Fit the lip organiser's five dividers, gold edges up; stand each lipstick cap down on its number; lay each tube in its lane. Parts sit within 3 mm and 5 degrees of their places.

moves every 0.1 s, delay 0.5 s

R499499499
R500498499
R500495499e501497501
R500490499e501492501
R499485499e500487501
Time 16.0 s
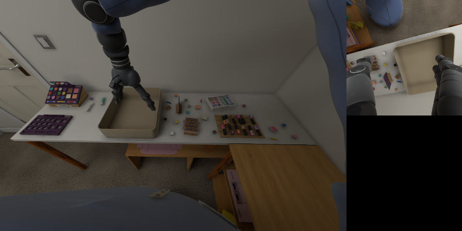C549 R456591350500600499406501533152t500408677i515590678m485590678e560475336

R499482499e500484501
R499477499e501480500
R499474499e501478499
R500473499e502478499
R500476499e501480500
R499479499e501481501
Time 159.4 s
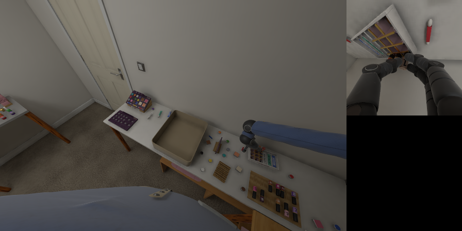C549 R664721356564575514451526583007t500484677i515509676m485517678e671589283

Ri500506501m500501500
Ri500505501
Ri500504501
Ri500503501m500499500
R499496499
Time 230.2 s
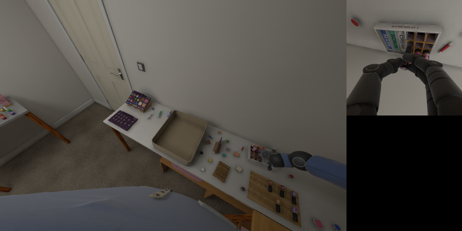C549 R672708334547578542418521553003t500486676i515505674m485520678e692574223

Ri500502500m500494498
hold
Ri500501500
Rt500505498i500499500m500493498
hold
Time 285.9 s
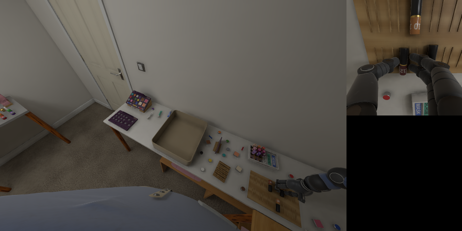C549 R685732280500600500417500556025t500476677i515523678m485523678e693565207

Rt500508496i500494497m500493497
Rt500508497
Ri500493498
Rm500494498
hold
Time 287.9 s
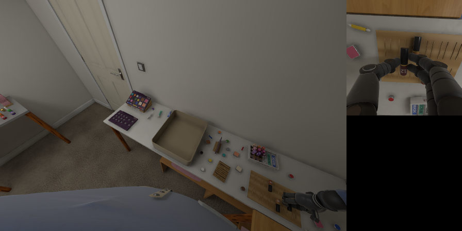C549 R677722260500600500414500552016t500480676i515518678m485519678e690559185

R499509499
hold
hold
R499498500
hold
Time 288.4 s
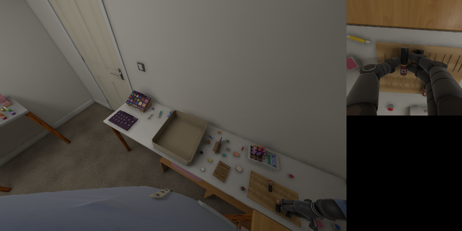C549 R675728254500600500414500550016t500480676i515518678m485519678e689559183

hold
hold
hold
R499501499
R498503499
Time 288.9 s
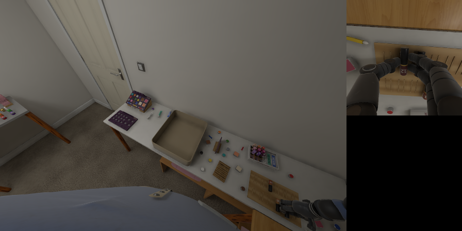C549 R675730254500600500414500550016t500480676i515518678m485519678e690560184

R498504499
R499502500
hold
hold
hold
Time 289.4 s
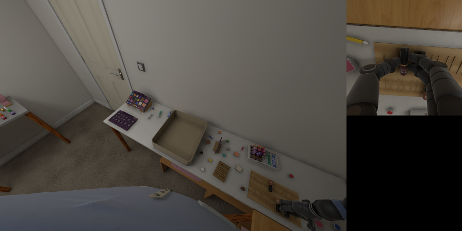C549 R675731254500600500414500550016t500480676i515518678m485519678e690560185

hold
Rt500504499i500497500m500498500
R498499499t500501500i500501500m500501500
Rt500499500i500502500m500502500
R498498500t500498500m500502500
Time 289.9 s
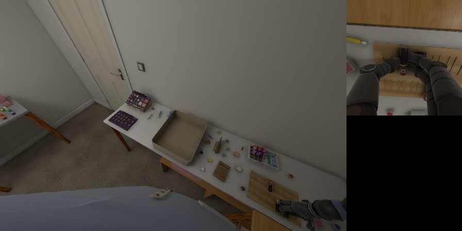C549 R675732254500600501414499550016t500479677i515517678m485518677e690561185

R498495500i500502500m500502500
R498491500t500500499
R498487499m500501500
R499485499i500502500m500501500
R499488499
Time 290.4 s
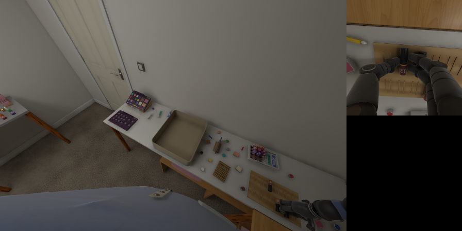C549 R675732254500600501414500550018t500478677i515518678m485518677e690561185

R499492500
R499495500m500501500
hold
hold
hold
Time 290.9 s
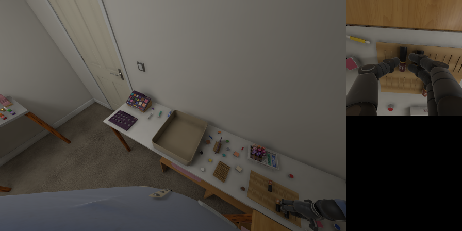C549 R675727254500600500414500550020t500477676i515520678m485520677e689559182

hold
hold
hold
R499495499499499500500t500501500i500499500
R499491500498499501500
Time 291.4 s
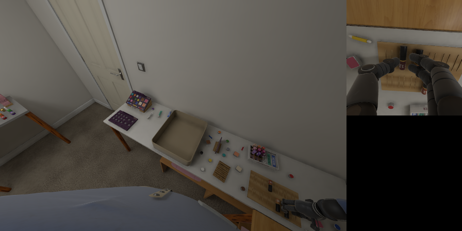C549 R675726254500600500414500550021t500477676i515521678m485521677e689559181

R500490502494497504500t500504499i500497499m500497500
R501491504488495507500t500501500i500499500m500500501
R503493507484493510500t500503499i500498499m500498500
R505495508481491512500t500498501i500501501m500501501e509513561
R505496507480491514500e507516569
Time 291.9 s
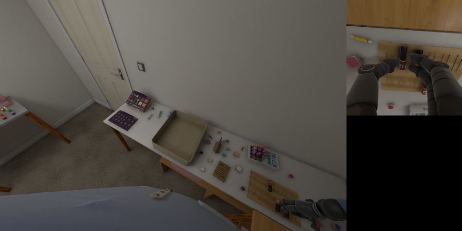C549 R675725254500600499413500550021t500478676i515521678m485521677e689559181

R504496508480491515500t500498501e504517575
R503498506480491515500
R504498507481491515500
R503499506482492515500
R503501506483493515500
